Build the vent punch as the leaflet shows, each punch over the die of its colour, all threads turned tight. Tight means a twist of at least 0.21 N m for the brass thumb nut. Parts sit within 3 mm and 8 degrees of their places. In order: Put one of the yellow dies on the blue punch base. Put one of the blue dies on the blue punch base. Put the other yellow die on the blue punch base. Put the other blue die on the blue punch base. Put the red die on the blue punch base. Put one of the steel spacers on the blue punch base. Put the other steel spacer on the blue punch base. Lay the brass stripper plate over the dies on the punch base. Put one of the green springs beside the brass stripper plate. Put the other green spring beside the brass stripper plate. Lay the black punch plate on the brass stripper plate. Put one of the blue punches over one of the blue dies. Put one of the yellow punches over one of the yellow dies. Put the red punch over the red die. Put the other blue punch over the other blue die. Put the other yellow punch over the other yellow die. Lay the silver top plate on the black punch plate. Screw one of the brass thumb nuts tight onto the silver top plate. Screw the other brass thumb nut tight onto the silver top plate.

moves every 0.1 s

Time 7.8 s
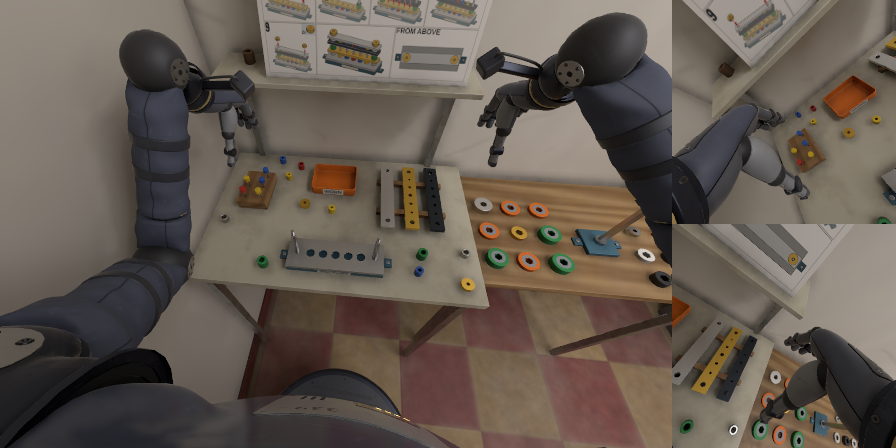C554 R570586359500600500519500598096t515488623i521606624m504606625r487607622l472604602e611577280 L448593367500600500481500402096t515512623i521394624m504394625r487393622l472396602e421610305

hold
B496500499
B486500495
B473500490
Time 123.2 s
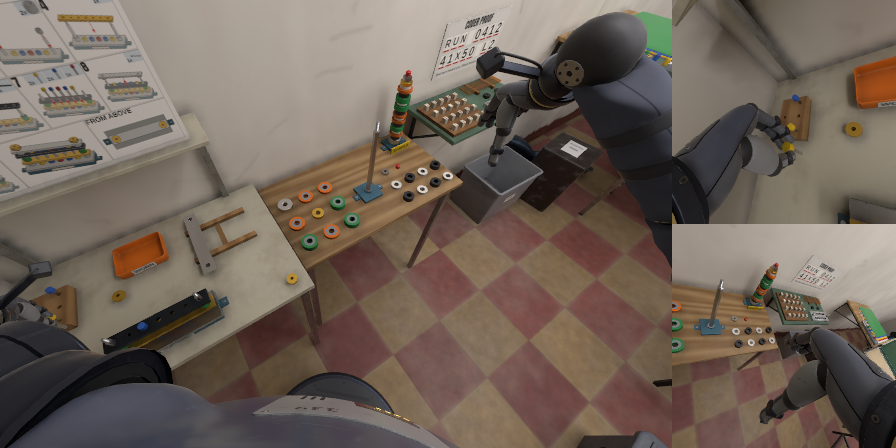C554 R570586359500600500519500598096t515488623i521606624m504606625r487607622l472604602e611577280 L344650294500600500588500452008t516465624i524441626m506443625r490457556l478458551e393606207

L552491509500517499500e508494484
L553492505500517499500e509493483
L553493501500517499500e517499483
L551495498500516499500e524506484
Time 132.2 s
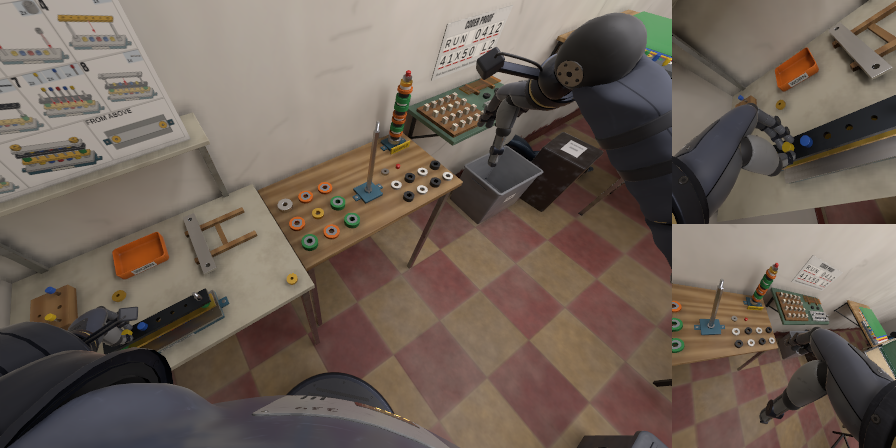C554 R570586359500600500519500598096t515488623i521606624m504606625r487607622l472604602e611577280 L380659288501600501567500425008t515465624i523441626m506442625r489457556l478458551e417607191

hold
Lt500494498i500504498m500502499
Lt500498500i500501500m500501500
Lt500501500i500499500m500499500
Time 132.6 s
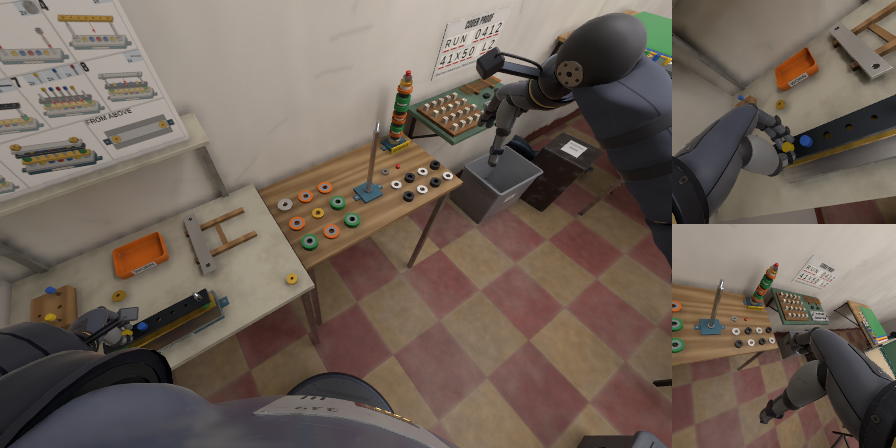C554 R570586359500600500519500598096t515488623i521606624m504606625r487607622l472604602e611577280 L380659288501600501567500425009t515465624i524441625m506442625r489457556l478458551e417607191

Lt500502500i499498500m500498500
Lt500503500i499497500m500497500
Lt500504500i500496500m500496500
Lm500496500r500502503l501502502
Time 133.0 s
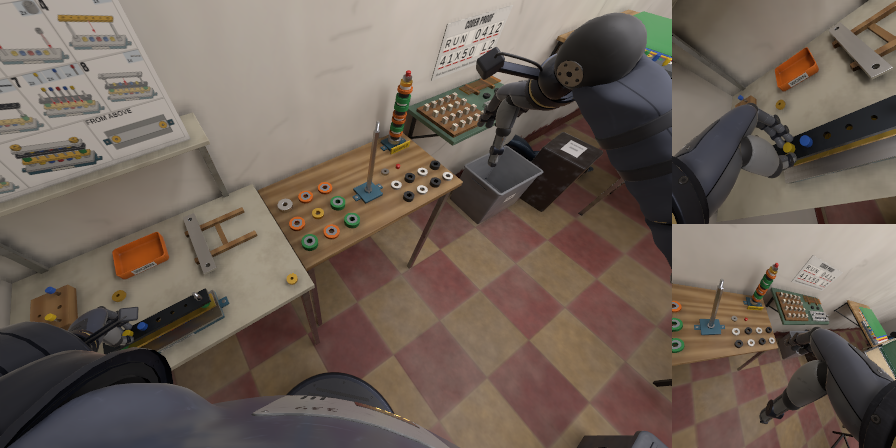C554 R570586359500600500519500598096t515488623i521606624m504606625r487607622l472604602e611577280 L380659288501600501567500425016t515469625i523437626m506439626r489457556l478458551e417607191

Lr500501503l501502503
Lr500502507l501502506
Lr500500504
L500498500r500500504
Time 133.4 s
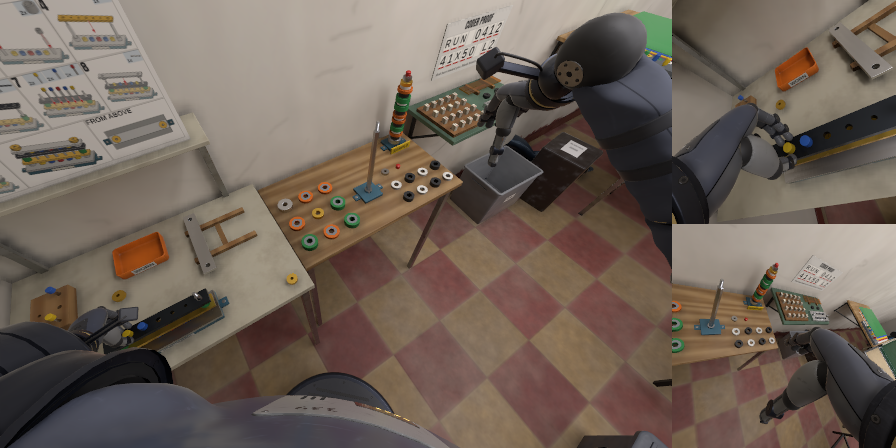C554 R570586359500600500519500598096t515488623i521606624m504606625r487607622l472604602e611577280 L380659288501600501567500425020t515470625i524436626m506436626r490459562l479461557e417607191

L498492502l500500502
L494486505t500503500i500497500m500496500r500500502
L483486511t500504500l500500502
L470488517r500501501
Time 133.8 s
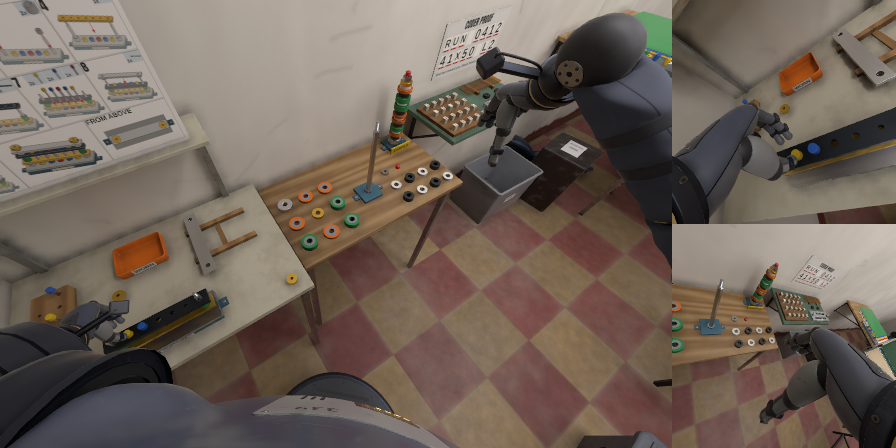C554 R570586359500600500519500598096t515488623i521606624m504606625r487607622l472604602e610577281 L377654291501600502567500425025t515473625i524433626m506433625r490459565l478461559e412607193

L460494515i500499500
L454498510r500501501
L452503503e472488510
L452506497
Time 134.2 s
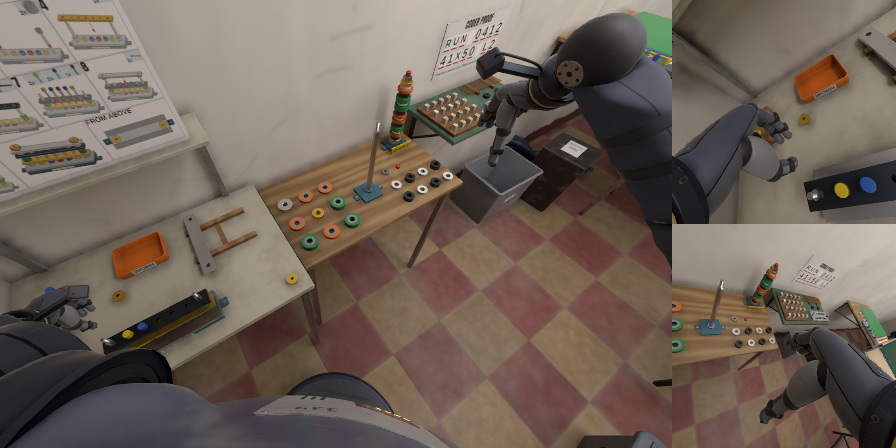C554 R570586359500600500519500598096t515488623i521606624m504606625r487607622l472604602e611577280 L358653295502600501567500425027t515474625i524432626m506432626r490460566l478461560e399604200

L452508494500500501500
L451509494e486498512
L451510496499500501500e489505517
L452509499
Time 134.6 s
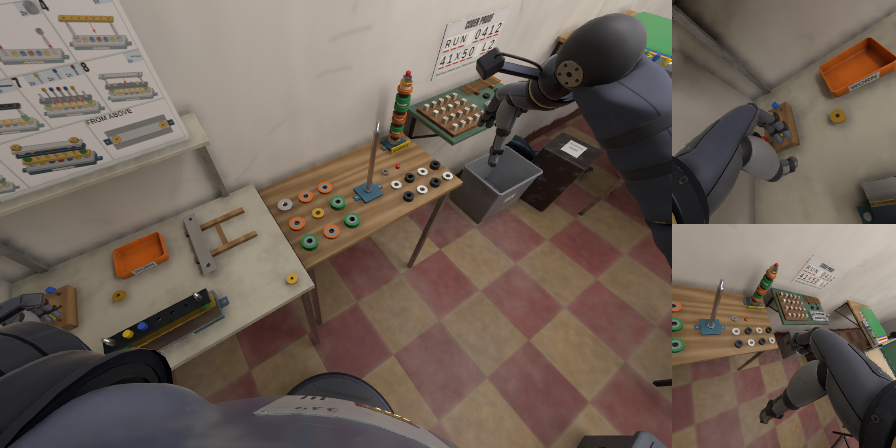C554 R570586359500600500519500598096t515488623i521606624m504606625r487607622l472604602e611577280 L337657293501600500566499425027t515474625i524432626m506432626r490460566l478461560e391602205

L453508501
L455508501
L463509502500500502500
L473509502
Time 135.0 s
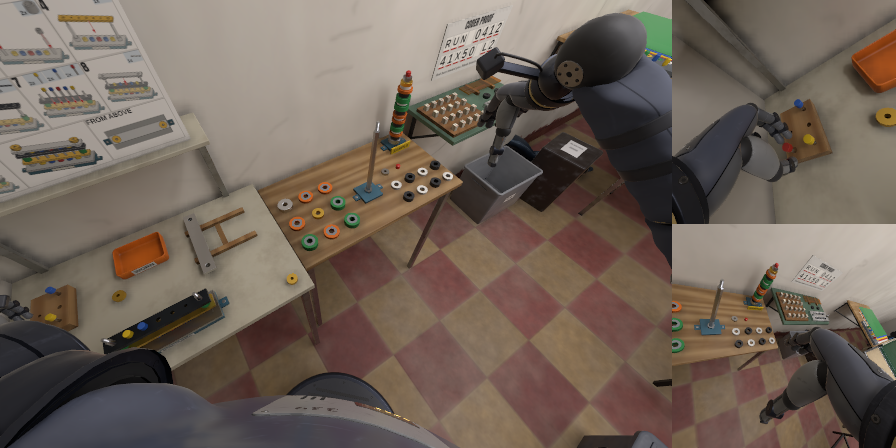C554 R570586359500600500519500598096t515488623i521606624m504606625r487607622l472604602e611577280 L318661294501600500566500425027t515474625i524432626m506432626r490460566l478461560e383600214

L486506501
hold
hold
hold
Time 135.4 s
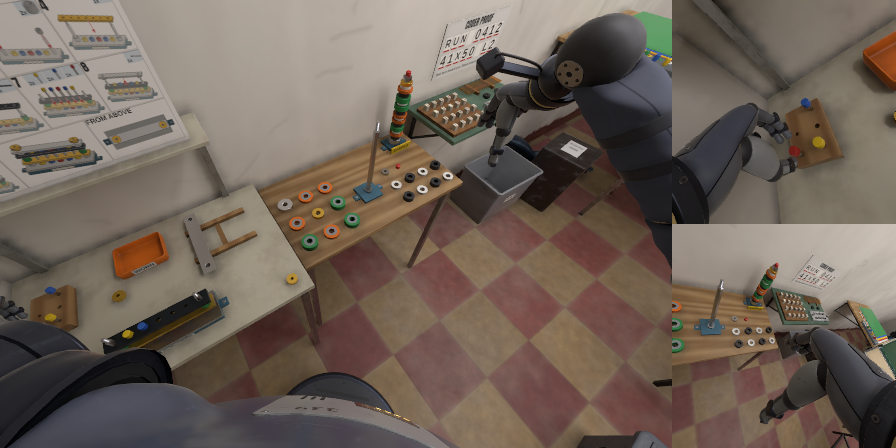C554 R570586359500600500519500598096t515488623i521606624m504606625r487607622l472604602e611577280 L314663294500600500566500425027t515474625i524432626m506432626r490460566l478461560e381600217

L502503499
L502507499
L502509499
L501509499t500499500i500501500m500501500
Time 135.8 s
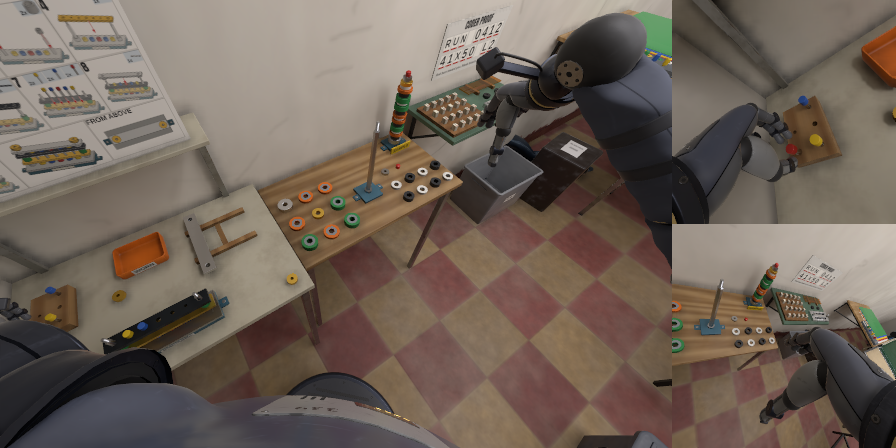C554 R570586359500600500519500598096t515488623i521606624m504606625r487607622l472604602e611577280 L315665294500600500566500425027t515474625i524432626m506432626r490460566l478461560e382601217

L500507500t500494499i500503499m500503499r500500499l500500499
L500504501t500497500i500503500m500503500r501500500
Lt500496499m500502499
Lt500501500i500499500m500499500r500500501l501500500
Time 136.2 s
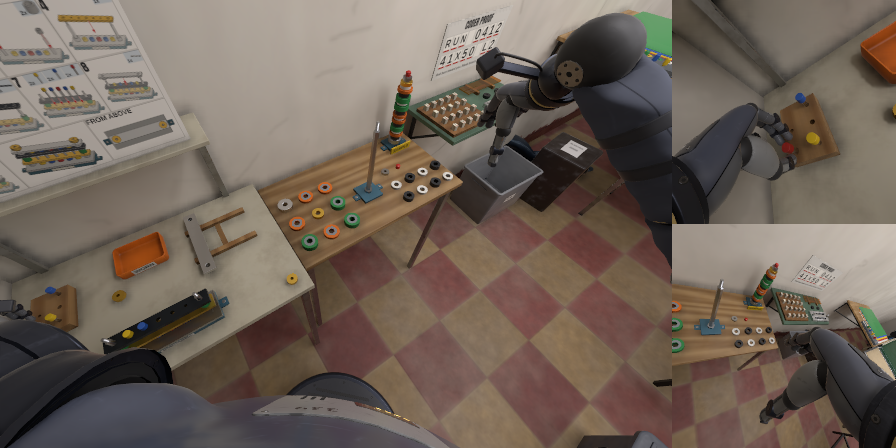C554 R570586359500600500519500598096t515488623i521606624m504606625r487607622l472604602e611577280 L315667294500600500566500425020t515470624i524435626m506435625r491460566l478461559e382602217

Lt500497500i500504500m500504500
Li500505500
Lt500496500i500505500m500504500
Lt500496500i500506500m500505500
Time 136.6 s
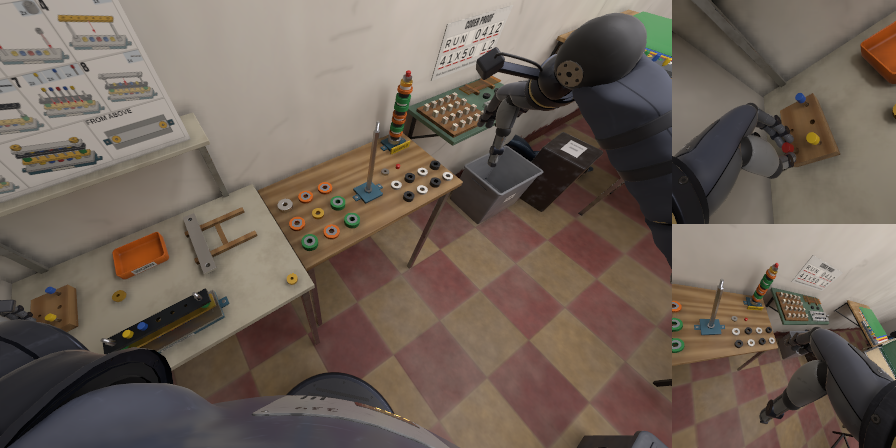C554 R570586359500600500519500598096t515488623i521606624m504606625r487607622l472604602e611577280 L315667294500600500566500425012t515467624i524440626m506439625r490460566l479461559e382602217

Lt500496500i500505500
Lt500501500i500506500m500505500
Lt500497499i499502499m500501499r500500499
Lt501491497i499502498m500502498r500500497l500500498
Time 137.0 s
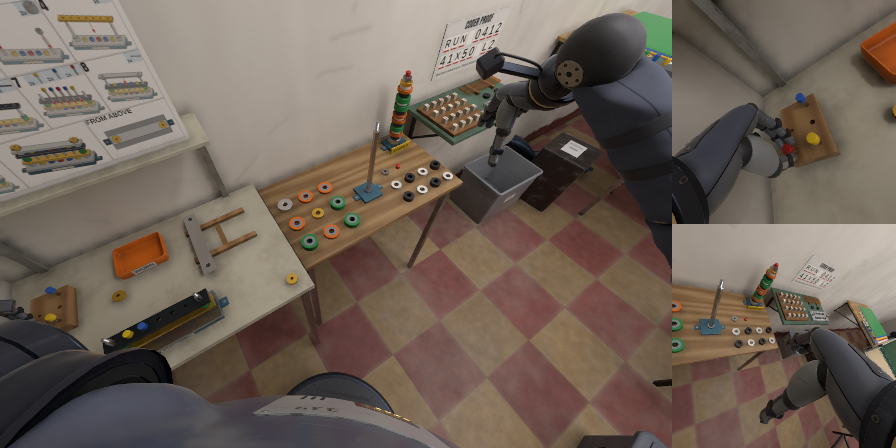C554 R570586359500600500519500598096t515488623i521606624m504606625r487607622l472604602e611577280 L315667294500600500566500425010t515467624i524443626m506442625r490460566l479461559e382602217

L500499499t501489497
L500491500i499504499m500503499r500500497l501500497
L501483500i499505499m500504499r500500497
L502479500t500493498r500500497l501499497
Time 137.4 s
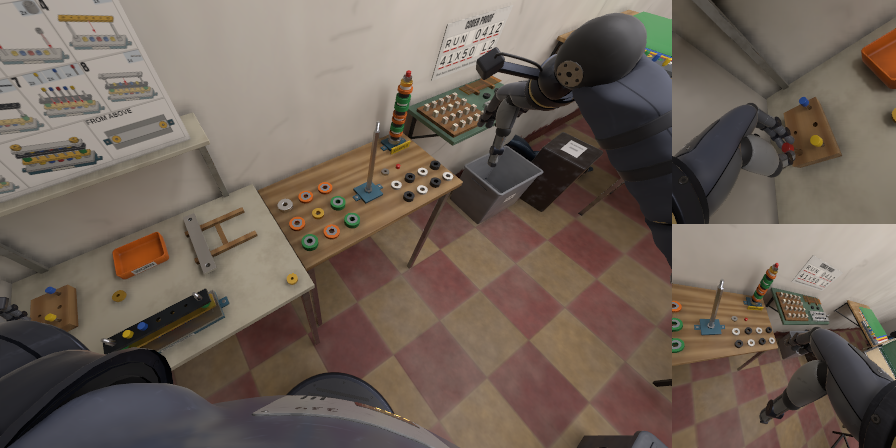C554 R570586359500600500519500598096t515488623i521606624m504606625r487607622l472604602e611577280 L315663294500600500566500425008t515465624i524442626m506441625r490460562l479461556e382601216

L507480498r500500497
L521484496500502499500
L536490495500506499500r500499497l500500498
L547490497500511500500e520504476
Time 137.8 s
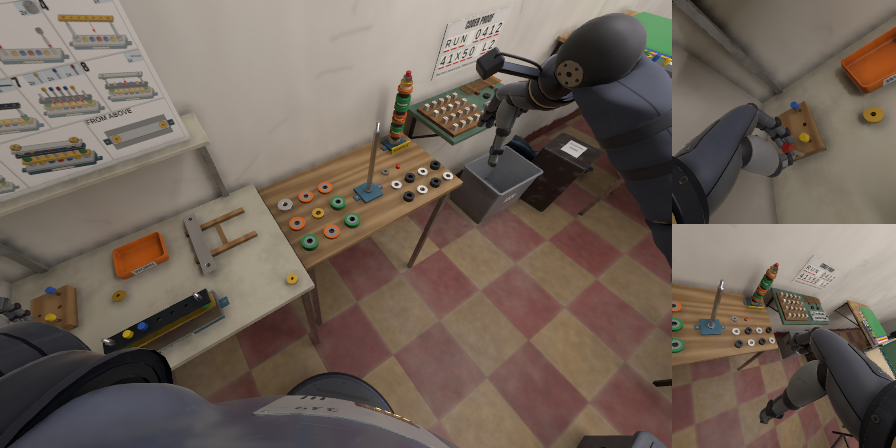C554 R570586359500600500519500598096t515488623i521606624m504606625r487607622l472604602e611577280 L326656292500600500562500421008t515465624i524443626m506441625r490460559l479460553e385599209

L553489500500514500500e523508479
L555488503500515499500r499499498l500499499e524511484
L555487506500516499500e522511488
L554487508500517499500e516504489
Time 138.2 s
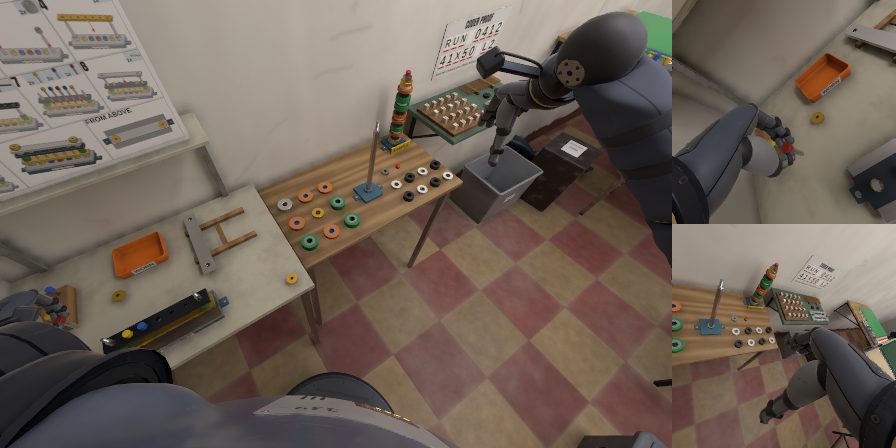C554 R570586359500600500519500598096t515488623i521606624m504606625r487607622l472604602e611577280 L350651294500600500543500410008t515465624i524443626m506441625r490459557l478459552e395603202

L554488509500517499500r500498499l500499499e511500491
L555489509500516499500e515508496
L555491510500515500500e515511499
L554493511500509500500e514511500
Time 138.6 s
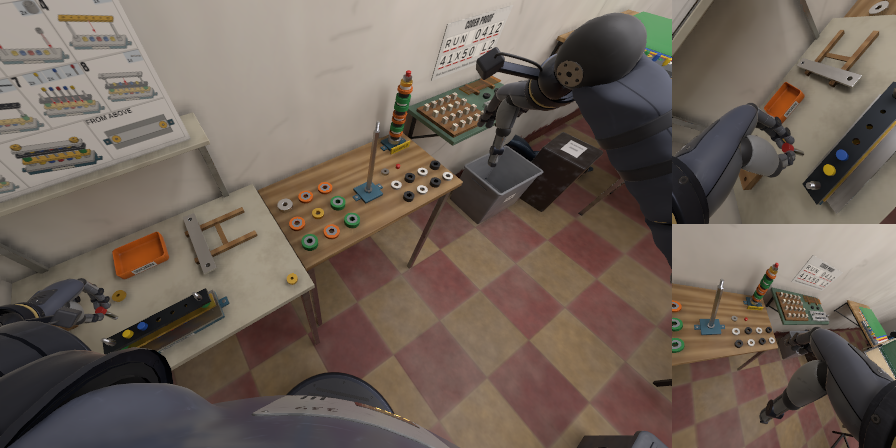C554 R570586359500600500519500598096t515488623i521606624m504606625r487607622l472604602e611577280 L373647298499600500521500402008t515465624i524443626m506441625r490457556l478458551e402606199

L552496511500503499500e515512502
L543500509500501499500
L532503507
L517503504
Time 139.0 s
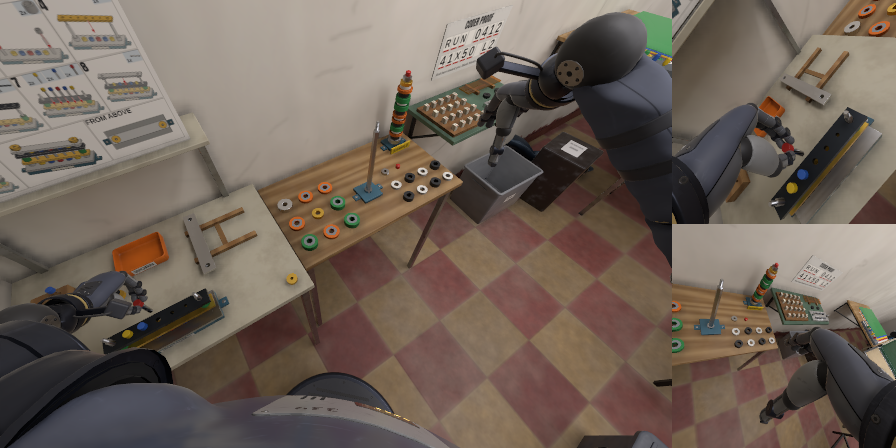C554 R570586359500600500519500598096t515488623i521606624m504606625r487607622l472604602e611577280 L390647301500600500520500402008t515465624i524443626m506441625r490457556l478458551e408611200

L505501502
hold
hold
L504500493501500501500
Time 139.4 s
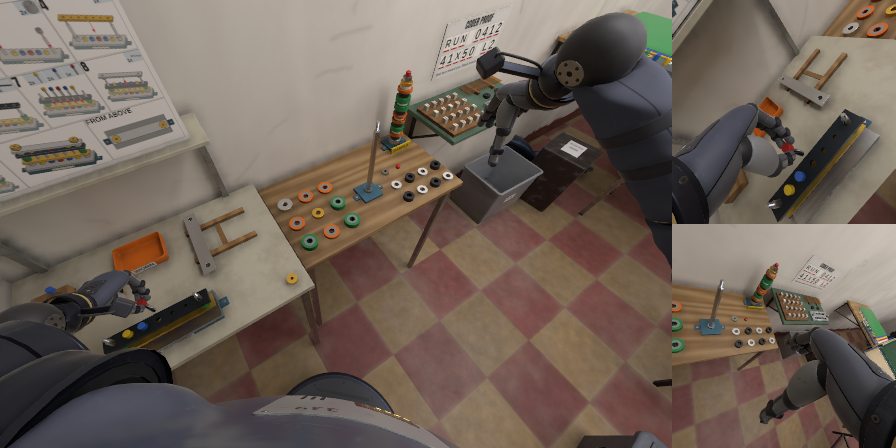C554 R570586359500600500519500598096t515488623i521606624m504606625r487607622l472604602e611577280 L390647301500600500520500402008t515465624i524443626m506441625r490457556l478458551e408611200

L509501488501500502500
L509502488
L506502491
L503503495
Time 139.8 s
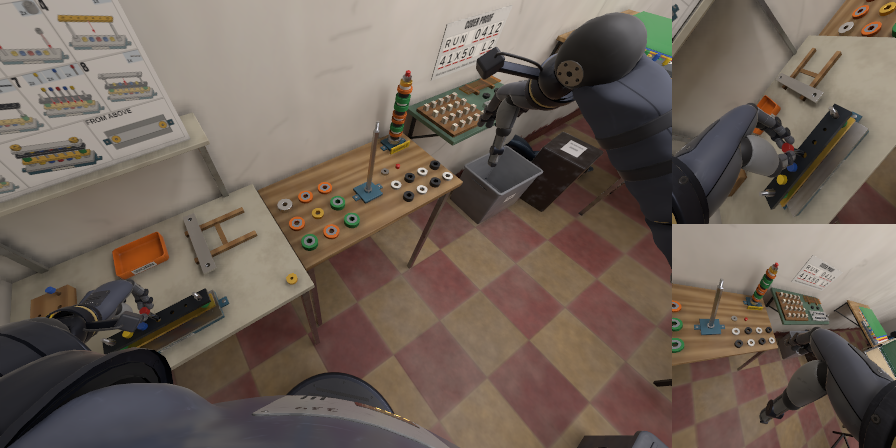C554 R570586359500600500519500598096t515488623i521606624m504606625r487607622l472604602e610577281 L393648297498600501520501402008t515465624i524443626m506441625r490457556l478458551e413610196

L501503498
L500503499
L500503499
L500503499
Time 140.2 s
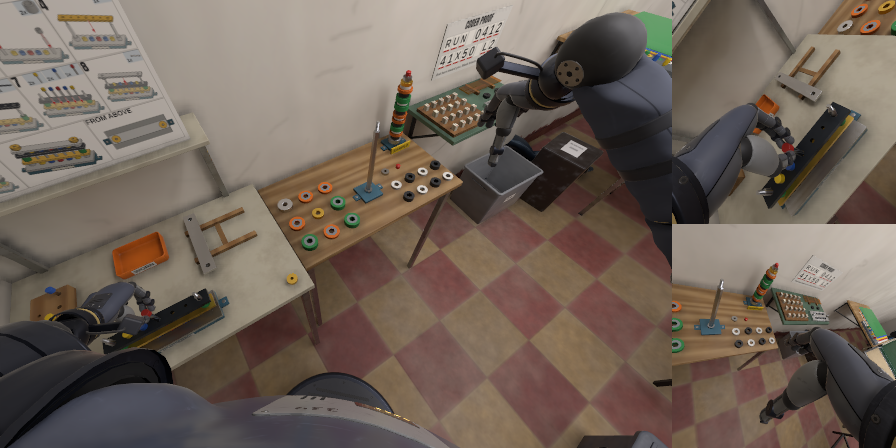C554 R570586359500600500519500598096t515488623i521606624m504606625r487607622l472604602e611577280 L394649296498600501520501402008t515465624i524443626m506441625r490457556l478458551e414610195

L500503500
hold
Lm500505497
hold
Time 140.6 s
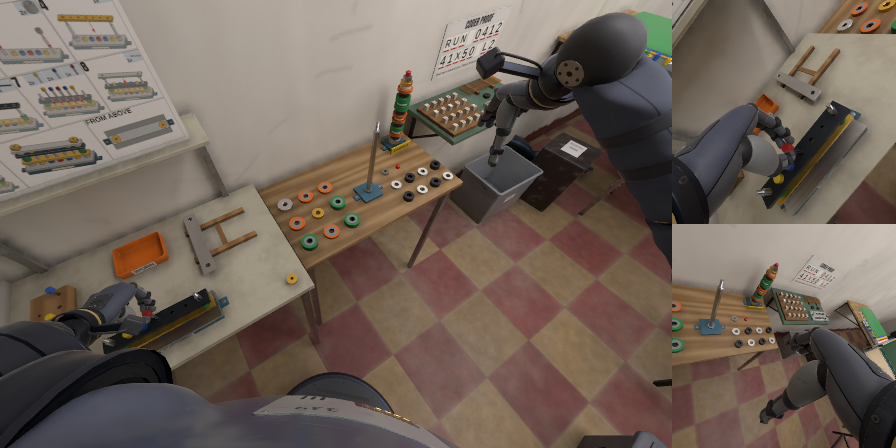C554 R570586359500600500519500598096t515488623i521606624m504606625r487607622l472604602e611577280 L394650296498600501520501402008t515465624i524443626m507441625r490457556l478458551e415610195

hold
L500505500
L500511500
L500514500
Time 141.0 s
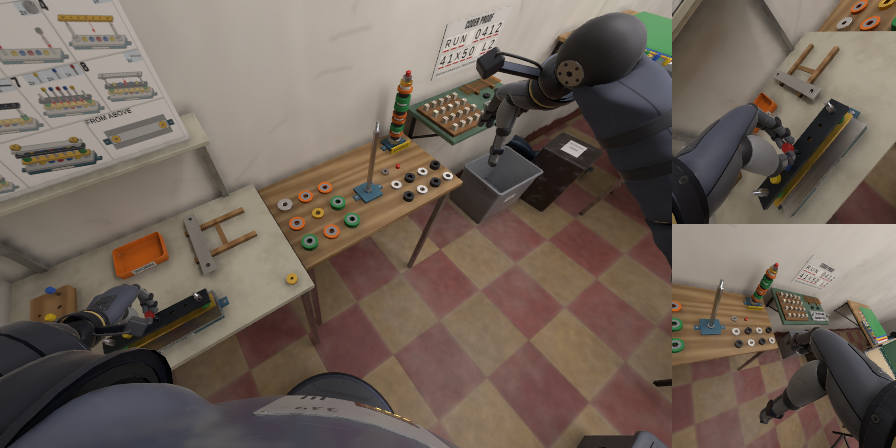C554 R570586359500600500519500598096t515488623i521606624m504606625r487607622l472604602e611577280 L394653296498600501520501402008t515465624i524443626m507441625r490457556l478458551e415610195

L500514500
L500513500
L500511500
L500507500
